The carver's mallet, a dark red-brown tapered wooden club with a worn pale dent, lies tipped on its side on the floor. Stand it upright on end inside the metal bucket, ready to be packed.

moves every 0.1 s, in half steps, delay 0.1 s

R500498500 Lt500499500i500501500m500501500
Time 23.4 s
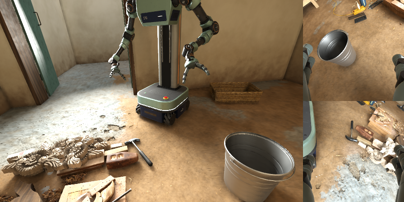C526 R415599589532548419427459446126t500425646i512574647m488574647e441511663 L563569468504555416412542523126t500575645i512426647m488426647e614505567

R495492493498498502500 L490498496502502500500t500491500i500509500m500509500
R489480484495496505500 L475496492502506502500t500488500i500512500m500512500
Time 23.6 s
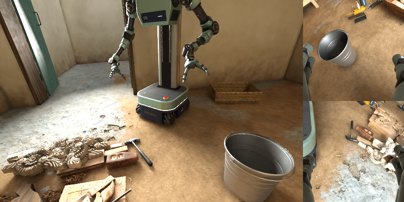C526 R415598588532548419427459446126t500425646i512574647m488574647e441511663 L563569468504555416412542523126t500574646i512427647m488427647e614505567

R483464471492492509500 L452494486503512505500t500489500i500511500m500511500
R476450459492488513500 L432492480507516505500t500496500i500501500m500501500
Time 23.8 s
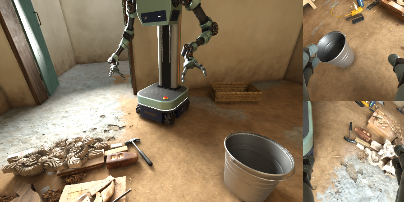C526 R413595586533547418429455446126t500425646i512574647m488574647e440510663 L559568467501556417412540526113t500566646i512436647m488436647e613506566

R474440451489484514500 L417488474509520508500t500490502i500508502m500508502
R474436449487484514500 L410488470511522508500t500501500i500503500m500503500
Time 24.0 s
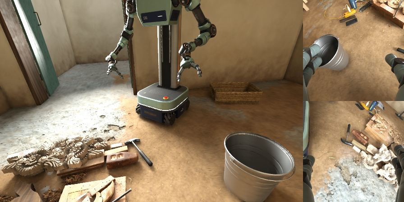C526 R410590581535546419434450444126t500425646i512574647m488574647e437509663 L551567465494558419413538533109t500563646i512437647m488437647e609510566

R478432450485484514500 L406488470513524506500t500500499
R484432453487484514500 L406488470513524506500t500501499
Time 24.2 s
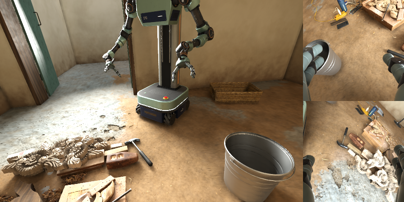C526 R408583576537544419441444442126t500425646i512574647m488574647e434507663 L540566461486561422415534541101t500560647i512442648m488442648e605514563

R488428451487482514500 L404488469513524506500t500485501i500509501m500509501
R494430454487482514500 L405488472511524506500t500499500i500499500m500499500
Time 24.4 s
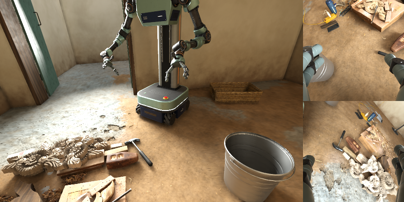C526 R406577571540543419446439442126t500425646i512574647m488574647e430505663 L532565459480563425418531548103t500561646i512441647m488441647e598519559

R498426455485482516500 L406486470511524504500i500498499m500498499
R501426460487482514500 L410488470513524504500i500495499m500495499
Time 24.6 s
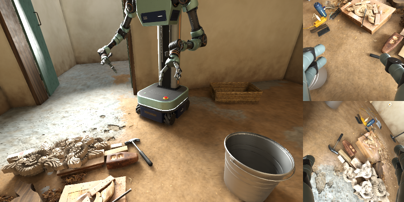C526 R406569566543542420454434441126t500425646i512574647m488574647e427504663 L521564456472566430422527557091t500553647i512445648m488445648e590524555

R507424461487480514500 L404488469513524504500
R515424462487478516500 L406488470514524502500
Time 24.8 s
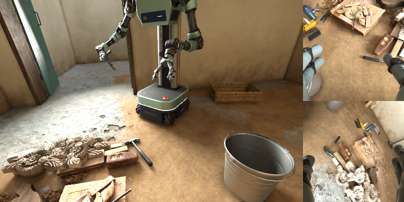C526 R406559561547540422464428441126t500425646i512574647m488574647e423501662 L508563452464569438428522566102t500560646i512441647m488441647e582528550

R518424465487478516500 L408486470514524502500
R521424469487478514500 L408486470514524502500
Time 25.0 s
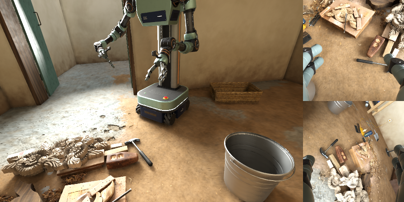C526 R408551556551540424474423442126t500425646i512574647m488574647e420499662 L497561448458572445435518573102t500560646i512441647m488441647e573530543

R529426472487478514500 L405486472512526502500
R532428477487478514500 L407488472512526500500
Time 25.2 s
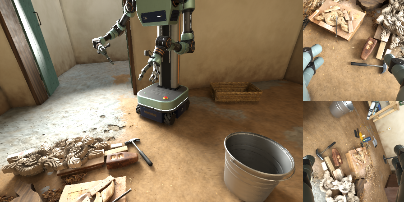C526 R410542553556539427483419444126t500425646i512574647m488574647e417496661 L486560445453574453442514580102t500560646i512441647m488441647e564531536

R529440483490482512500 L408486470514524500500
R522456488492486509500 L404486469514524500500
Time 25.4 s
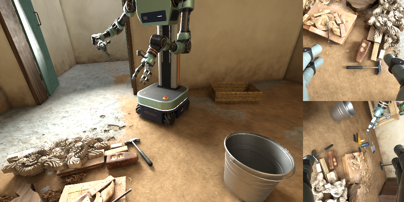C526 R413537551558539429490417446126t500425646i512574647m488574647e414493661 L478560443450576459448511585103t500560646i512441647m488441647e554530529

R513474494495492505500 L410486470513524498500
L415486473511522498500
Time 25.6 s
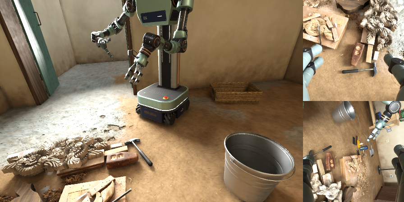C526 R416531550561540432497415448126t500425646i512574647m488574647e412491661 L464558439446579470458505591103t500560646i512441647m488441647e545527521

L435490479509518497500
R504498501 L452492486506512499500
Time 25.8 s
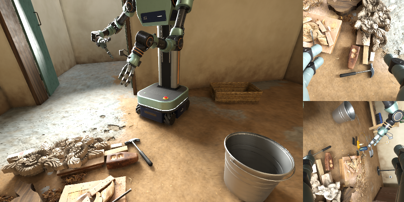C526 R416531550561540432498414448126t500425646i512574647m488574647e411490661 L455557436445580478466502594103t500560646i512441647m488441647e537522514

L477494492504506501500
hold
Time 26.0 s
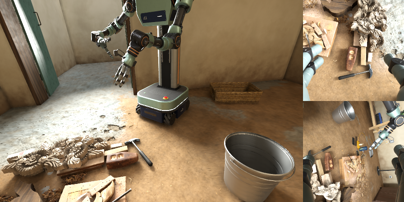C526 R416531549561539432497414448126t500425646i512574647m488574647e411490661 L451557435444581482469500595103t500560646i512441647m488441647e532518509

hold
hold
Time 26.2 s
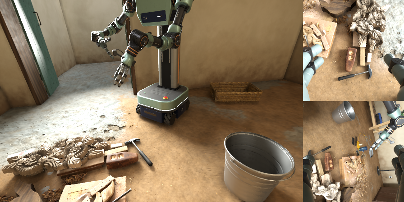C526 R416531549561539432497414448126t500425646i512574647m488574647e411490661 L451556435444581483470500595103t500560646i512441647m488441647e531517508

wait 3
R502496500
hold
hold
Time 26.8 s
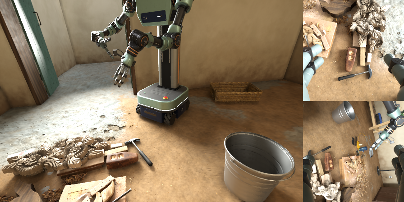C526 R416531549561539431497414448126t500425646i512574647m488574647e411490661 L451556435444581482470500595103t500560646i512441647m488441647e531518508

R502496502
R502500502 L502500500
